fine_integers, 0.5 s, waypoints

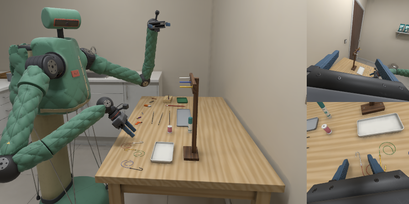R 575 -252 64, 66 11 -74, 16 -99 0, 57. L 650 228 625, 41 -91 -7, -91 -41 -8, 110. Camera 904 -1326 562, -19 94 -28, 98 19 -2
57536,-25206,6362,-28670,-2369,-11014,5723,65020,22754,62477,15536,-10944,15246,11000

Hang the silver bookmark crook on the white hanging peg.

58099,-25133,2752,-28748,-2431,-10979,2187,65029,22758,62473,15531,-10948,15254,11000
